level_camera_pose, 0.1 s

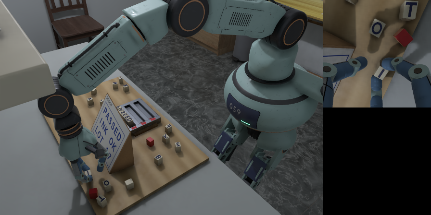R -200 588 452, 15 99 -5, -90 12 -41, 25, tips 0 -25 146, 16 8 147, -16 8 147. Base. Camera 1429, 0 62 78, 100 0 0
R450647363515599495410512459025t500500500i500500500m500500500 B500500500

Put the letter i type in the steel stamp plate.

R450647363515599495410512459010i492501497m509501497
